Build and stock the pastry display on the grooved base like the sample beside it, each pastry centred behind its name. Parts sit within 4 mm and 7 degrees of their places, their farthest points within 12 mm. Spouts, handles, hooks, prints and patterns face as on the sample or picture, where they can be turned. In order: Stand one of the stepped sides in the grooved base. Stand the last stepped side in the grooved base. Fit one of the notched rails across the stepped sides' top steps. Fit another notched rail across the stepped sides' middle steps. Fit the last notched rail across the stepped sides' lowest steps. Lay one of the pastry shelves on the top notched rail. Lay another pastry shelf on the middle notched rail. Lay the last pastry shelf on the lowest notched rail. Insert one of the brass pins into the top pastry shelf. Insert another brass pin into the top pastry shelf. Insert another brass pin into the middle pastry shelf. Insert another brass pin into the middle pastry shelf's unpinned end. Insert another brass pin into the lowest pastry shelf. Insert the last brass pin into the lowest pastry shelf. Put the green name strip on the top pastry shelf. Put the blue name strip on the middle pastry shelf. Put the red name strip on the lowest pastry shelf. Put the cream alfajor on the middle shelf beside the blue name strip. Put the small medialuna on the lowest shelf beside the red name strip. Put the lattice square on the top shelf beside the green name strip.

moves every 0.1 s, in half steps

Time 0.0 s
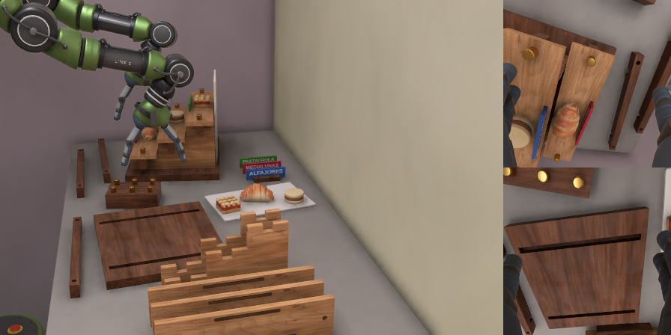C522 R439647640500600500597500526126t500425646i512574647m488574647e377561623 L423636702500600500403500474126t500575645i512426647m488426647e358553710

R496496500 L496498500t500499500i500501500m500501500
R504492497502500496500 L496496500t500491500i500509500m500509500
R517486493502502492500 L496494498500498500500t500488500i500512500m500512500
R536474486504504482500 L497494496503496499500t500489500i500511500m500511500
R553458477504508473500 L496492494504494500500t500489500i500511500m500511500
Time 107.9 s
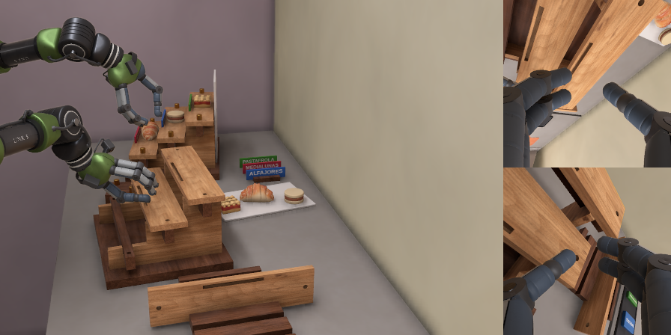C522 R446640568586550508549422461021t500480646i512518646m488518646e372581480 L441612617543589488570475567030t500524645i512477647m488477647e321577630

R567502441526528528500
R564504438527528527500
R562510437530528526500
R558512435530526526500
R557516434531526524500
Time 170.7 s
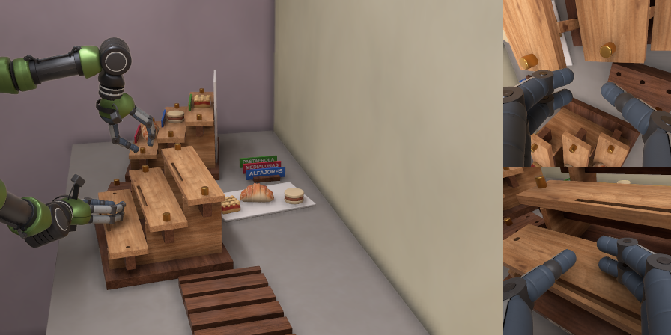C522 R421661595566525571573500432020t500480645i512518647m488518647e379584488 L430638641546588513411546501027t500523646i512479647m488479647e336583614

L456542550505538527500
L460546554504538529500
L466550557503536530500
L469554563502536532500
L474556567499534533500
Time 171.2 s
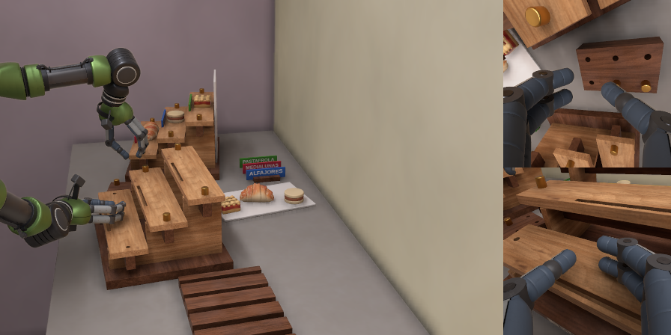C522 R421661595566526571573500432020t500480645i512518647m488518647e379584488 L422649653528596504407526526027t500523646i512479647m488479647e343585611

L480554573499534535500
L485554573497532534500
L490560566498530532500
L493568555497526525500
L498570537498518517500
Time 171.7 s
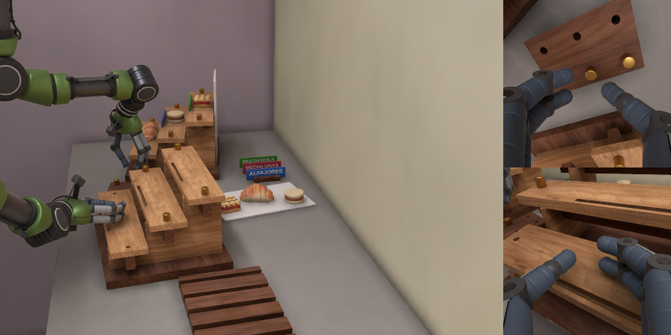C522 R421661595566526571573500432020t500480645i512518647m488518647e379584488 L419662667506600498412507547027t500523646i512479647m488479647e357588616

L498566517
L500556504
L499544497
L501526498
R498500499
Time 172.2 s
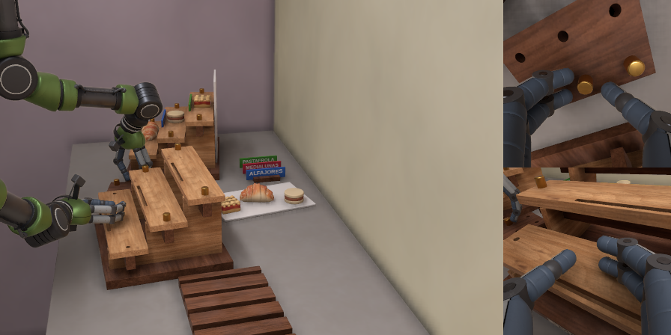C522 R421661595566526571573500432020t500480645i512518647m488518647e379584488 L419672668504600498413504549027t500523646i512479647m488479647e362588619

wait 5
L499500497
hold
hold
hold
L497500501t500495500i500505500m500505500
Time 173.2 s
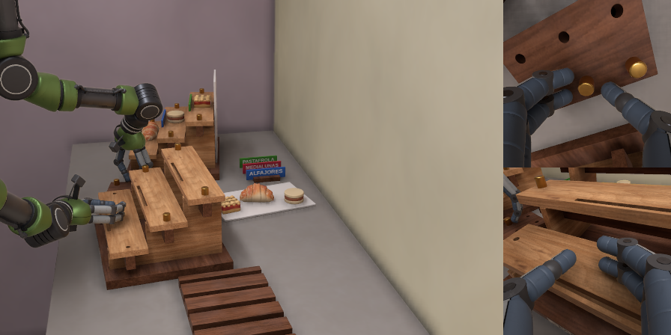C522 R421661595566526571573500432020t500480645i512518647m488518647e379584488 L419673668504600498413504549027t500522646i512479647m488479647e362588619

L496502503t500494500
Lt500494500i500505500m500506500
Lt500494500i500506500m500506500
L498500499t500494500i500505500m500506500
Lt500494500i500506500m500506500
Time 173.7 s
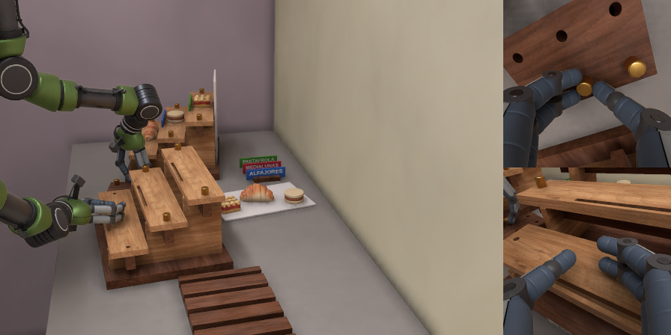C522 R421661595566526571573500432020t500480645i512518647m488518647e379584488 L419673668504600498413504549009t500513646i512487647m488487647e362588619

Lt500494500i500506500m500506500
Lt500500499i500501499m500506499
Lt500494497i500505498m500504498
L498498499t500485493i500511495m500509496
L500486500t500482491i500514494m500510495
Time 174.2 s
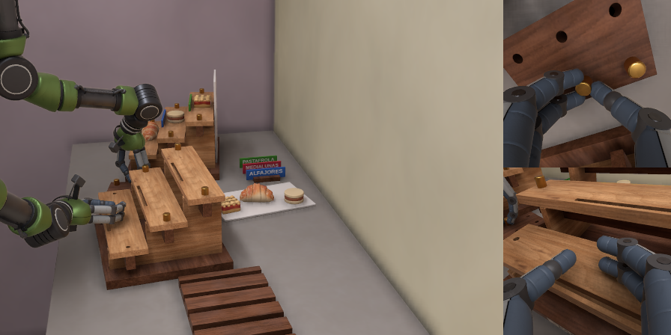C522 R421661595566526571573500432020t500480645i512518647m488518647e379584488 L419673668504600498413504549004t500510645i512488647m488491646e362588619

L500470500t500484492
L498456499t500485493i500515494m500510495
L498446499500502500500
L498444495500504500500
L497444488498508499500t500484492i500517492m500511495
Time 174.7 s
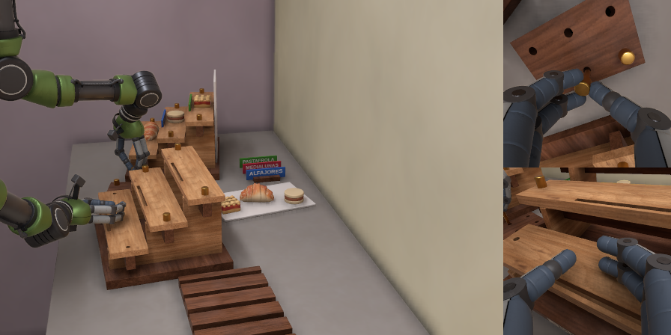C522 R421661595566526571573500432020t500480645i512518647m488518647e379584488 L419663668504600498413505550002t500509645i512488647m488493646e360588618

L495448473496518498500t500482491i500519492m500512495
L492450456493528496500t500480489i500521490m500513494
L490452442490536497500
L488454434488542497500t500480490m500511495
L488452434488544497500t500481490
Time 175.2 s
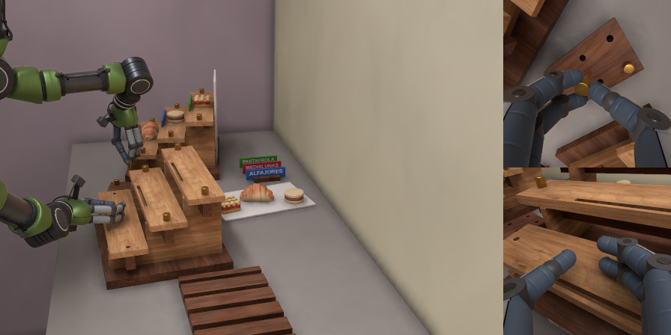C522 R421661595566525571573500432020t500480645i512518647m488518647e379584488 L418653657504599491427509568001t500509644i512488647m488494645e352587614

L490450435488546497500
L490446435492546498500
L489450430494548499500
L487466418500546500500
L485488408503546499500
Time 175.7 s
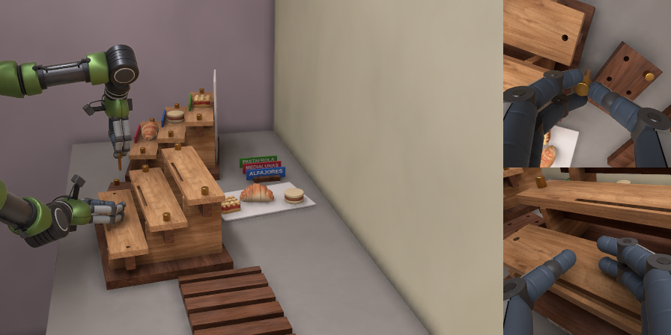C522 R421661595566525571573500432020t500480645i512518647m488518647e379584488 L415643642501599486454513588001t500509644i512488647m488494645e340585614

L486516411505540494500
L491538422506532492500
L497548447504520491500
L501546471
L501530489499504497500t500481491i500522489
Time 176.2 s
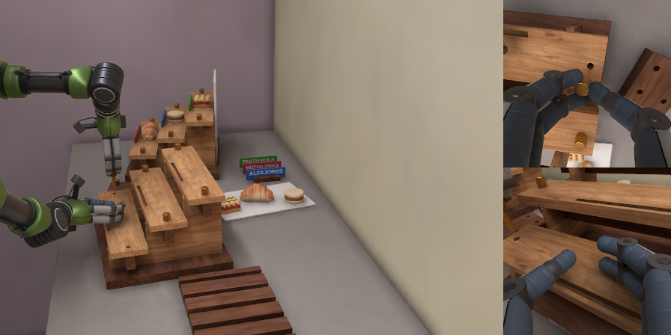C522 R420661595566525571573500432020t500480645i512518647m488518647e379584488 L414651629503599490472511595001t500509644i512488647m488494645e332582622

hold
hold
hold
hold
L498502504499500502500
L497504505497500505500
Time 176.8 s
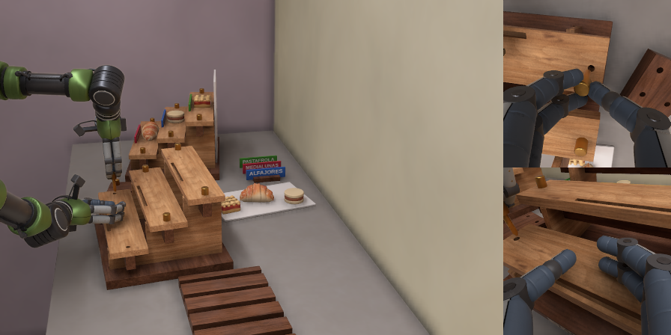C522 R420661595566525571573500432020t500480645i512518647m488518647e379584488 L414652629502599489472511595001t500509644i512488647m488494645e332582622

L499506506496500507500
L499510506496498507500
L498516504
L497520501
L496520498
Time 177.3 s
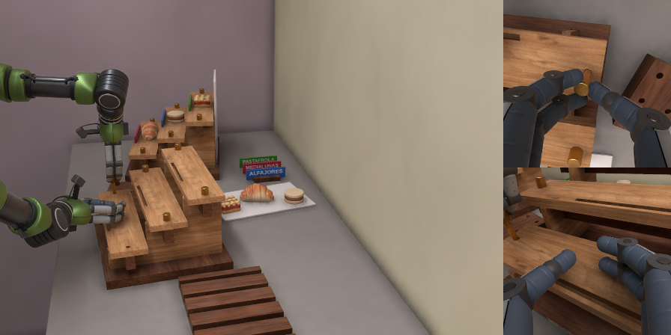C522 R421661595566526571573500432020t500480645i512518647m488518647e379584488 L414655630499599487471512595001t500509644i512488647m488494645e335583620

L496518498
L496518498
L498520499
R498502499 L498522499i500523488m500510495
R498504499 L500526500
